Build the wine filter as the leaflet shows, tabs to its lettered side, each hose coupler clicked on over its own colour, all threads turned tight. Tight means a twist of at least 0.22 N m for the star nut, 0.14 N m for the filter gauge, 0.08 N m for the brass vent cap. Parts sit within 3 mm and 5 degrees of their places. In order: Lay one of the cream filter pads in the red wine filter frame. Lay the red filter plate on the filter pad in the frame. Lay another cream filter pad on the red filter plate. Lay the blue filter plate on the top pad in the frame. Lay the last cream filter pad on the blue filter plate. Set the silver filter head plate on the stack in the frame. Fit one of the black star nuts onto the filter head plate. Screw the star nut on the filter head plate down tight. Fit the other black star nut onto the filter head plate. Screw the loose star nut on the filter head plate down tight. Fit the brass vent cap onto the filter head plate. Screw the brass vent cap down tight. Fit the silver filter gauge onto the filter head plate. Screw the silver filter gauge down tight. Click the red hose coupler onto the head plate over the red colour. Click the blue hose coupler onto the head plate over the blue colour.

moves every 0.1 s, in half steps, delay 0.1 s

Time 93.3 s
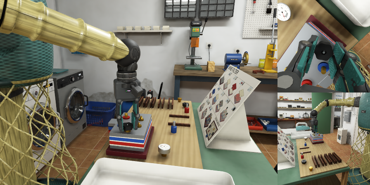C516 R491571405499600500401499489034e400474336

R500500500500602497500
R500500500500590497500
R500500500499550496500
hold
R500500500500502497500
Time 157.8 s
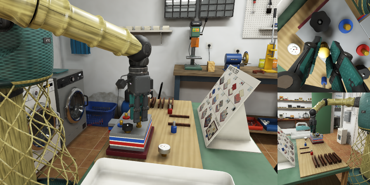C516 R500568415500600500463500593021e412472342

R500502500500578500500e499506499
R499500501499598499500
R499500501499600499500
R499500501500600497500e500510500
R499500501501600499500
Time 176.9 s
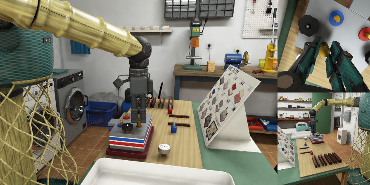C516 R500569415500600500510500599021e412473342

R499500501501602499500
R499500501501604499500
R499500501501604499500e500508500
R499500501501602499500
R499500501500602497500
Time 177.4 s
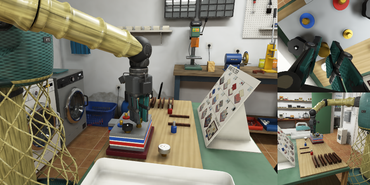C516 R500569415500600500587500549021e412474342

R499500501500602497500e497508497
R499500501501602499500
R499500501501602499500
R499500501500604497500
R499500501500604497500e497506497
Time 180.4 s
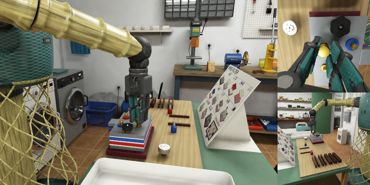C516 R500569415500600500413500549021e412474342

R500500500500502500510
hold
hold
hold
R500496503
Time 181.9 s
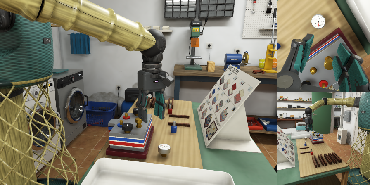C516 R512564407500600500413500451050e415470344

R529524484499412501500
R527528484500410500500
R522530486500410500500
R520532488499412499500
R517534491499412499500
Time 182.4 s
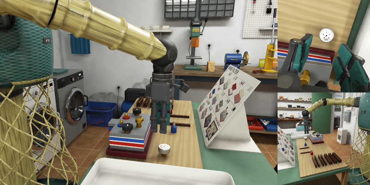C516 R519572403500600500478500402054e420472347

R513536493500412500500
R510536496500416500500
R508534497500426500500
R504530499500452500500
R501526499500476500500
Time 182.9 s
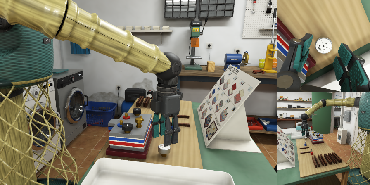C516 R523581401500600500550500414054e424475349

R499516501e481568490
R499504501499498499500
hold
R501498501
R501500504500500500500
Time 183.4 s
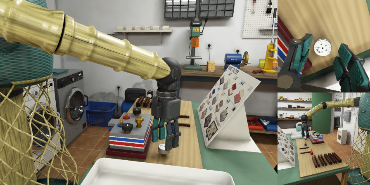C516 R522584401500600500556500417054e422484348

hold
R499504501
R497512503
R497520503
R497520503
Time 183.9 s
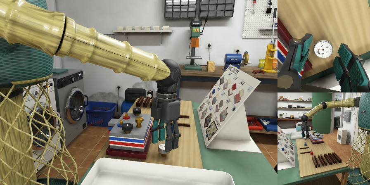C516 R522586401500600500556500417054e422485349

R497514503
hold
hold
R500500500500500500460
R500500503500500500460
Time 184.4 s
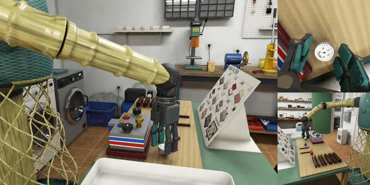C516 R522589402500600500556500417054e423486349

R500500503500500500460
R499498501500500500461
R500498500
hold
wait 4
R499478501500496500500
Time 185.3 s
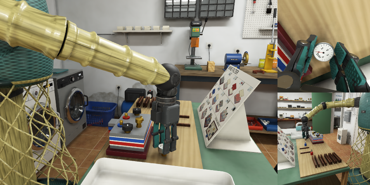C516 R522589402500600500556500417038e423486349

R497454503500486500500
R496444507500456500500
R492444511500426503500e494482494
R490448516500412503500
R488450519499406501500
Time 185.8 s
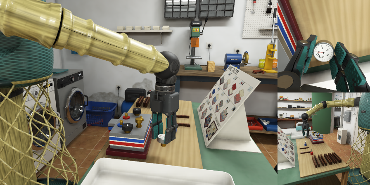C516 R521578403500600500579500439038e421482347

R485450521500404500500
R481454526500404503500e490480493
R479456530500404503500e496484496
R479462533499402501500e497488497
R478464537500402500500
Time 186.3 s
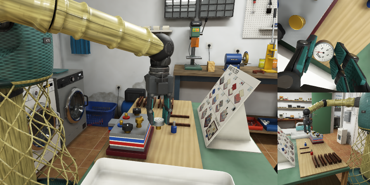C516 R517566409500600500597500524038e419476346

R474468539501404501500
R472472540500404503500
R472476543499404501500e500490500
R471484544499404501500e500494500
R468492544499404501500e504498501
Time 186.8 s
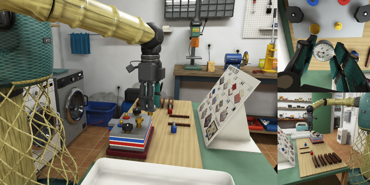C516 R510558419500600500540500592038e418472345

R471500541500408503500e504500504
R477510536501416501500e507502504
R483520526500434500500e504510504
R493512516500456500500
R493512507500478503500
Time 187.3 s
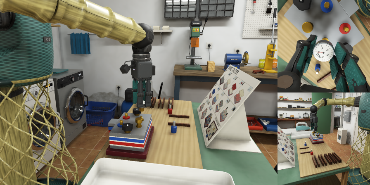C516 R503559429501600500462500593038e419472346

R500498503500494500500
R499500501
hold
R500500500500500500500
R500506500
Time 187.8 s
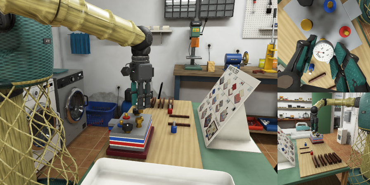C516 R502560430500600500454500589038e420473346

R500510500
R500512500
R503512500
R501510501
R500510500
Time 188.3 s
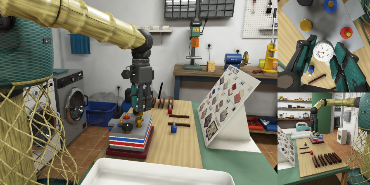C516 R502563429500600500453500589038e420474347

R500510500
R500508500
R499504501
hold
R500500503
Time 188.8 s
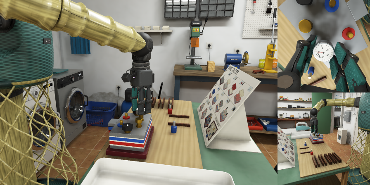C516 R502566429500600500454500589038e420474347

hold
hold
R500502503
R501504501500506500500
R501504501501542499500
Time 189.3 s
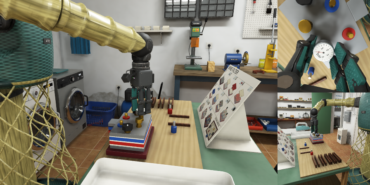C516 R502566429500600500454500589038e421474347

R501506501501580499500e497510497
R501506501501598499500
R501506501501600499500
R501506501501602499500
R501506501501602499500
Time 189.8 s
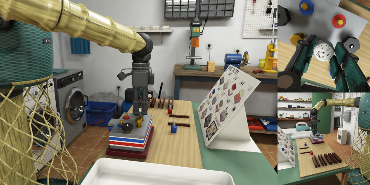C516 R502566429500600500519500598038e421475347

R501506501501602499500
R501506501501602499500
R500506500501602496500
R500506500501602496500
R500504500501602496500
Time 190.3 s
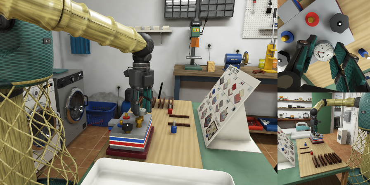C516 R503566429499600500591501542038e421474347

R500504500500602497500
R500504500500602497500
R500504500500602497500
R500504500500602497500
R500504500499602496500
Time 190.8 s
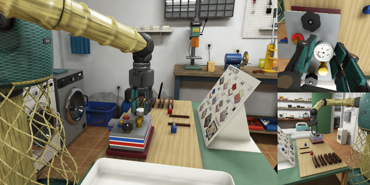C516 R503566429499600500587501451038e421474348

R499504501499600496500
R499504501499600496500
R499504501499602499500
R499504501499602499500
R499504501499602499500
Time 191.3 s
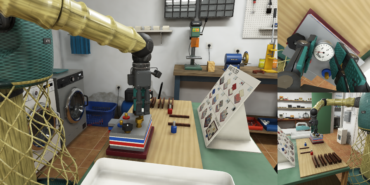C516 R503566429500600501511501401038e421473347

R499504501499602499500
R499504501500602500500
R499504501500602500500
R499504501500602500500
R499504501501602499500
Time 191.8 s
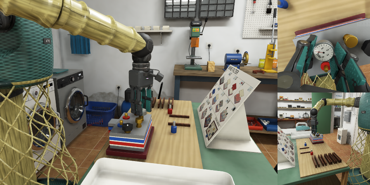C516 R503566429500600500426500433038e421472348

R499504501501602499500
R499504501501602499500
R500504503500602497500
R500504503500592497500
R500504503500556497500
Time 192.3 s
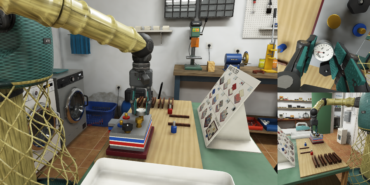C516 R503566429499600500402499521038e422471348

hold
hold
R501504501500500497510
R501504501499500499508
hold
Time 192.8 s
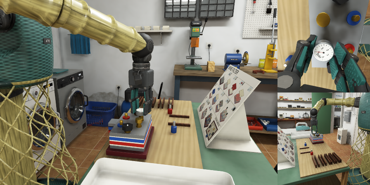C516 R503566429500600500410499544042e422471348

R499500501
hold
R499498501500474500500
R501500501500432500500
R501500501500404500500e501498501
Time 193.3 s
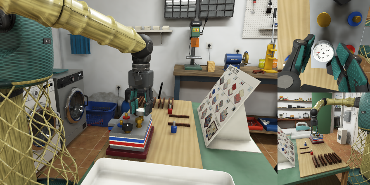C516 R503567429500600500407500538047e422471348

R499500501500396500500
R499500501499396501500e501498501
R499496501499398501500
R500494500499398501500
R500494500500396500500e500496500
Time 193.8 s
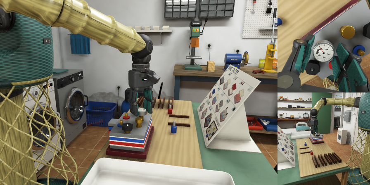C516 R503567429500600500415500447047e422470348

R499498501500396503500
R500500500499398501500e499502501
R499502501500396500500
R499498501500396500500
R501494501499398501500e500494500
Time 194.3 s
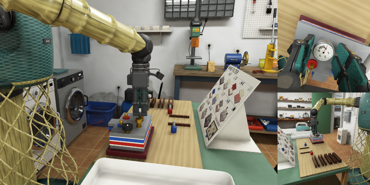C516 R502567429500600500496500400047e422470348

R499500501499398501500
R501500501499396501500
R500500500499396501500e503500500
R499500501500396503500
R500502500500398503500
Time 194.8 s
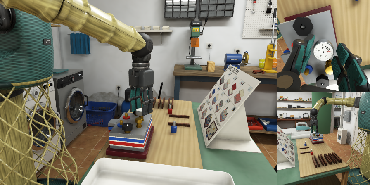C516 R503566429500600500581500441047e422469348

R500502503500398500500e499502501
R500498503500396500500
R499498501499396501500
R500494500499396501500e501496499
R500500500499398501483
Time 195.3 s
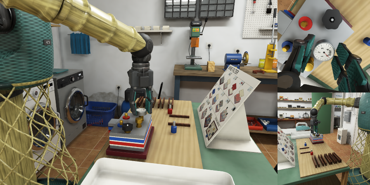C516 R503566429500600500594500533047e422468349

R500502500500424500500
R499502501500466500500
R500500500500492500500
hold
R499500501500528500500
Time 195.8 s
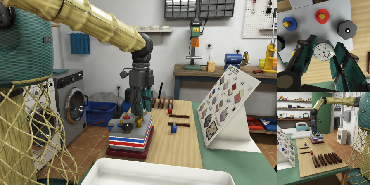C516 R503566429500600500563500577038e422468348

R500500500500570500500e499508499
R500500500500596500500
R500500500501604499500
R500500500500604497500
R500500500500604497500e496504499
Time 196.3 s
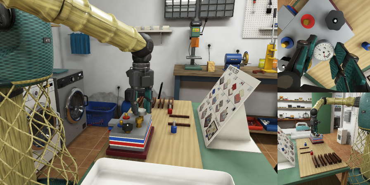C516 R503566429500600500594500535038e422468348

R500500500500604497500
R500500500500602497500
R500500500500602497500e496500496
R500500500500604497500
R500500500499604496500e496506496
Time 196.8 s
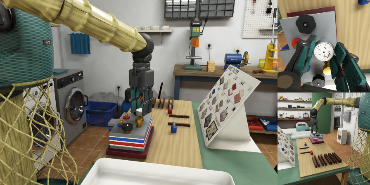C516 R503566429499600500575501434038e422469348

R500500500497604497500
R500500500499604499500
R500500500499604499500
R500500500499602499500e499504499
R500500500499602499500
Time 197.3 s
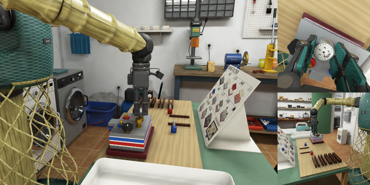C516 R503566429500600501487501401038e422469348

R500500500499604499500
R500500500499604499500e497504497
R500500500499604499500
R500500500499604499500
R500500500499602499500
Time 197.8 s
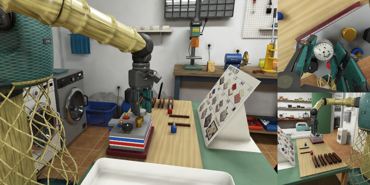C516 R503566429500600500411500455038e422471348

R500500500499602499500e496506496
R499500499500604497500
R499500499500578497500
R499500499499534499500
hold
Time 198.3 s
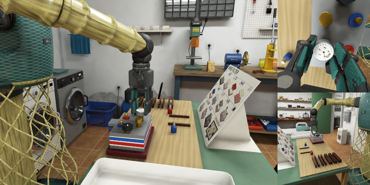C516 R503566429500600501409499542038e421471348

R500498500499500499500
R499498499499500499510
R499498499499500499508
hold
R500500503
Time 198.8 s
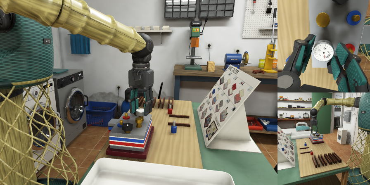C516 R503566429500600500411500545049e421471348

hold
R501500501500472500500
R500500500499430501500
R499500501499404501500e499500499
R499498501500396500500
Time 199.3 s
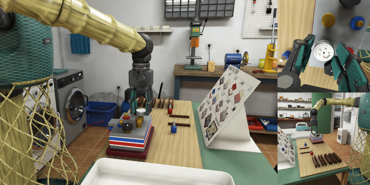C516 R503566429500600500402500522047e422470348

R499498501500396500500
R500498500499398501500e501498501
R501500501499398501500
R501500501499396501500
R500498503500396500500
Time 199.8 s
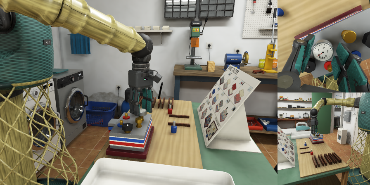C516 R503567429500600500427500432047e422470348

R499500501500398500500e497502497
R499500501499398501500
R500500500499396501500
R501498501499396501500e499500499
R499498501499396501500
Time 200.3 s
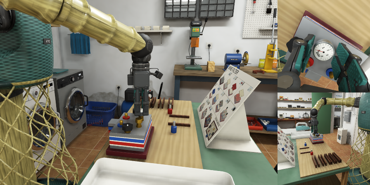C516 R503566429500600500516500401047e422469348

R499500501499396501500
R500498500501398501500
R499500501500398503500e497502497
R499500501499396501500
R499500501499396501500
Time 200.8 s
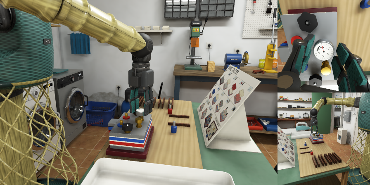C516 R503566429500600500586500449047e422469348

R501500501500398500500e499498499
R501500501500398500500
R500500500499396501500
R499498501499396501483e500500500
R500498503500424500500
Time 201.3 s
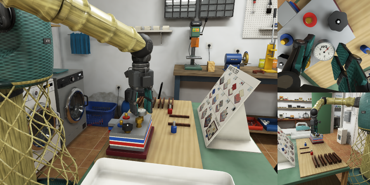C516 R503566429500600500591500542047e422468348

R499500501500466500500
R500500500
hold
R500500500500528500500
R500500500500570500500
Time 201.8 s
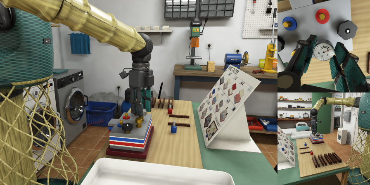C516 R503566429500600500563500577038e422468348

R500500500500596500500e499502499
R500500500500604500500
R500500500501604499500
R500500500501602499500e497506497
R500500500500602497500
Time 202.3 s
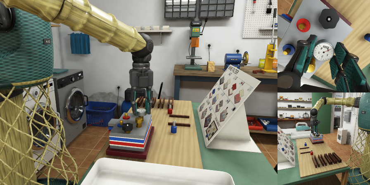C516 R503566429500600500600500506038e422468349

R500500500500604497500
R500500500500604497500e497504497
R500500500500604497500
R500500500500604497500
R500500500500602497500e496504499
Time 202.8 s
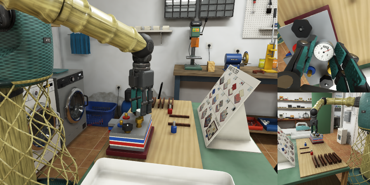C516 R503566429499600501561501421038e422469348

R500500500499602499500
R500500500499604499500e497506497
R500500500499604499500
R500500500499604499500
R500500500499604499500
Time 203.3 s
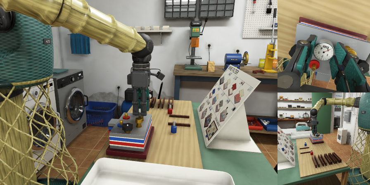C516 R503566429500600501468501405038e422470348

R500500500499602499500e497506497
R500500500499602499500
R500500500499604499500
R500500500499604499500
R500500500499604499500e496506496
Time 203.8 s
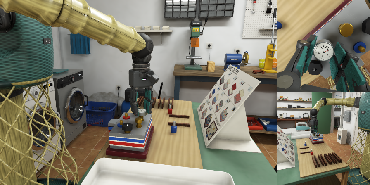C516 R503567429500600500404500473038e422470348

R500500500500602497500
R500500500500576497500
R500500500499534499500
R500500500499508499500
hold
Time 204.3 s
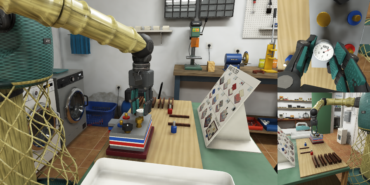C516 R503567429499600500410499544038e422471348

R500500500499500499510
R500500500499500499508
hold
hold
hold
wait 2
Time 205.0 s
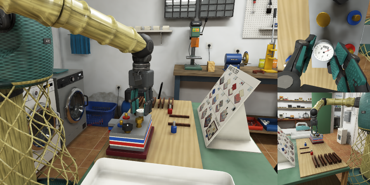C516 R503567429500600500411500545047e422471348

R499498501500472500500
R499498501500430500500
R499500501500404500500e499498499
R500500500499398501500
R500500500499398501500e500500500
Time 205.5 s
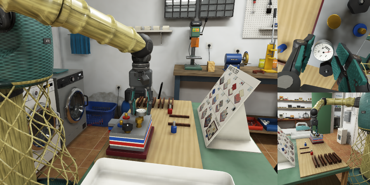C516 R503567429500600500400500502046e421471348

R500500503500396500500
R499498501500396500500
R500498500499396501500e500498500
R501500501499398501500
R501500501499398501500
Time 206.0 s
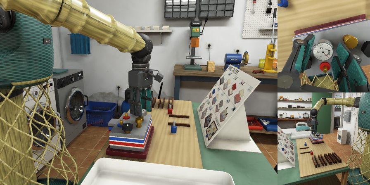C516 R502567429500600500442500419046e422470348

R501498501499396501500e499498499
R499498501499396501500
R499500501500396503500
R500498503501398501500
R499500501500398500500e499502499
